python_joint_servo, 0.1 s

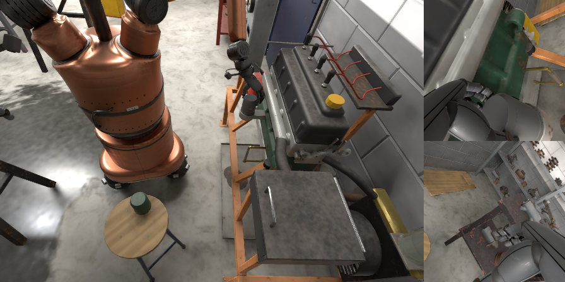R joints -12 20 0 114 113 -25 -118, 510 -124 985, 0 0 -100, 100 0 0, 81, tips 13 -10 103, 18 89 104, 3 90 105, -11 90 102. L joints 119 53 51 121 14 -27 -77, 190 560 697, -1 0 -100, -74 -67 1, 55, tips 12 -6 105, 19 -74 106, 4 -74 105, -11 -67 102. Torso joints 55. Camera 835 194 1303, -59 18 -79, 23 97 5
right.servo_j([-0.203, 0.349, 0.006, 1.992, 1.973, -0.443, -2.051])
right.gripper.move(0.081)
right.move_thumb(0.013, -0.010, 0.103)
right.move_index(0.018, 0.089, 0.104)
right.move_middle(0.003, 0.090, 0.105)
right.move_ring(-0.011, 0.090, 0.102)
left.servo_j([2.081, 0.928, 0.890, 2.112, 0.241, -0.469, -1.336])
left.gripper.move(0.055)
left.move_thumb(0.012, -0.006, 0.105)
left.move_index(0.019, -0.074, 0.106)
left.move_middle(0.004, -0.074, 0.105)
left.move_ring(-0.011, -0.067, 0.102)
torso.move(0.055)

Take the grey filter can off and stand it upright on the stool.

left.servo_j([2.024, 0.963, 0.919, 2.174, 0.406, -0.819, -1.130])
left.gripper.move(0.041)
left.move_thumb(0.016, -0.048, 0.093)
left.move_index(0.017, -0.049, 0.102)
left.move_middle(0.004, -0.060, 0.102)
left.move_ring(-0.011, -0.064, 0.102)
